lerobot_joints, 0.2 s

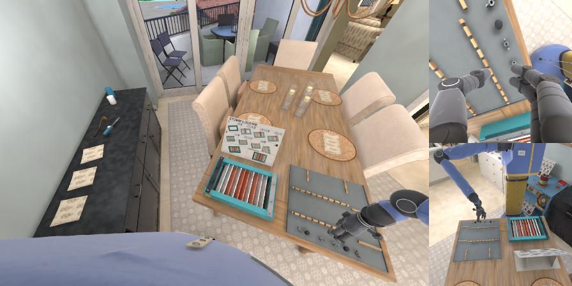R joints 83 74 -122 116 -55 -18 -24, 491 -509 123, 0 0 -100, -87 49 0, 38, tips 0 -31 176, 15 30 178, -15 30 178. Torso joints 928. Base. Camera 127 17 976, 61 24 -76, 35 -94 -1
{"j1.pos": 83.0, "j2.pos": 73.8, "j3.pos": -122.3, "j4.pos": 115.9, "j5.pos": -55.0, "j6.pos": -18.0, "j7.pos": -23.7, "grip.pos": 25, "thumb_x.pos": 0.0, "thumb_y.pos": -31.1, "thumb_z.pos": 176.3, "index_x.pos": 15.2, "index_y.pos": 29.9, "index_z.pos": 178.1, "middle_x.pos": -15.2, "middle_y.pos": 29.8, "middle_z.pos": 178.2, "t1.pos": 928.0, "forward.pos": 0.0, "left.pos": 0.0, "turn_left.pos": 0.0}

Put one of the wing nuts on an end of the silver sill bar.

{"j1.pos": 82.5, "j2.pos": 78.2, "j3.pos": -122.4, "j4.pos": 113.8, "j5.pos": -53.4, "j6.pos": -16.7, "j7.pos": -39.1, "grip.pos": 25, "thumb_x.pos": 0.0, "thumb_y.pos": -30.6, "thumb_z.pos": 176.3, "index_x.pos": 15.2, "index_y.pos": 30.0, "index_z.pos": 178.0, "middle_x.pos": -15.2, "middle_y.pos": 30.1, "middle_z.pos": 177.5, "t1.pos": 927.9, "forward.pos": 0.0, "left.pos": 0.0, "turn_left.pos": 0.0}
